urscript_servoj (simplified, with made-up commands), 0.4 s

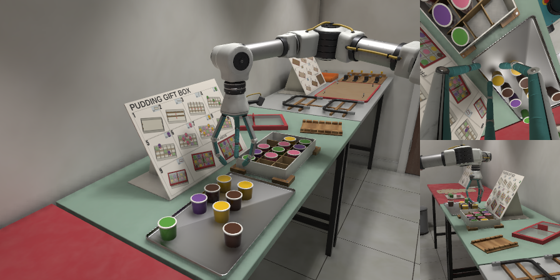R joints 109 28 -100 85 -81 85 125, 590 -41 84, 0 1 -100, -36 93 1, 52, tips 0 -32 199, 28 16 200, -28 16 200. Torso joints 233. Base. Camera 204 710 482, 50 -79 -37, -85 -52 -4
servoj([1.9056, 0.4847, -1.7448, 1.4850, -1.4065, 1.4903, 2.1860])
rq_move(180)
set_thumb([0.000, -0.032, 0.199])
set_index([0.028, 0.016, 0.200])
set_middle([-0.028, 0.016, 0.200])
set_torso([0.233])
set_base([0.000, 0.000, 0.0000])

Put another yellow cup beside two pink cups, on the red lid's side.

servoj([1.8773, 0.3505, -1.7468, 1.3762, -1.4069, 1.4785, 2.3060])
rq_move(179)
set_base([0.000, 0.000, 0.0002])
